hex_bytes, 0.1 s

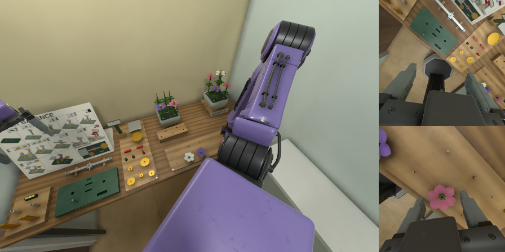R 207 686 420, -8 100 2, 26 0 97, 68. L -443 325 190, 0 100 0, 57 0 82, 94. Base. Head -55 52. Camera 730, 0 79 61, 100 0 0

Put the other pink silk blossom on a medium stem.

7F4800841800800800475800800800800800800000800800800800800
